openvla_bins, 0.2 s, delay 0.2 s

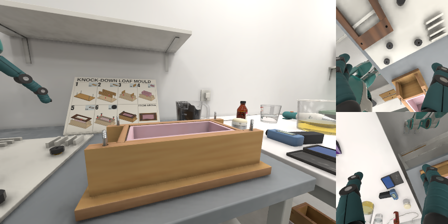R 392 -95 63, 1 99 15, -99 -1 12, 126, tips 0 -75 146, 12 74 147, -12 74 147. L -327 -11 186, 2 99 16, 32 -15 93, 126, tips 0 93 134, 12 -92 135, -12 -92 135. Base. Head 7 9. Camera 173, 0 -99 -15

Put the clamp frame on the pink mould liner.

128 128 128 128 128 128 255 128 128 128 128 128 128 128 128 128 91 131 113 129 102 123 254 128 128 128 128 128 128 128 128 128 128 128 128 128 128
